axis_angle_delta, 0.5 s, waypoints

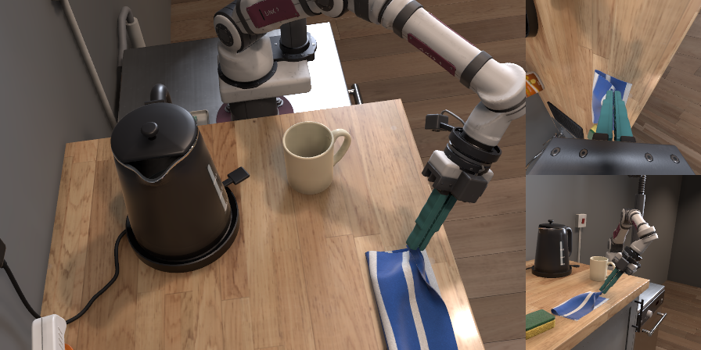R 479 217 40, 31 -46 -83, -6 87 -50, 2. Camera 958 22 816, -64 -2 -77, 9 99 -10

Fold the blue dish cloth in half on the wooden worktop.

position: -0.4 0.7 -1.5; gripper: 2.0
